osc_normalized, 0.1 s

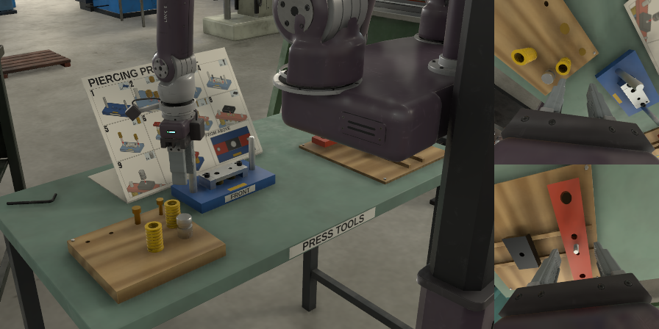R 451 -406 43, 0 0 -100, 100 -7 0, 64. L 385 208 102, 0 -1 -100, 58 -82 1, 42. Base. Camera -466 813 594, 67 -61 -42, -68 -73 -2

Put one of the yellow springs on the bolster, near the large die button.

[0.000, 0.000, 0.000, 0.000, 0.000, 0.000, -0.36, -0.008, 0.059, -0.034, 0.002, 0.000, -0.032, 0.11, 0.000, 0.000, 0.000]
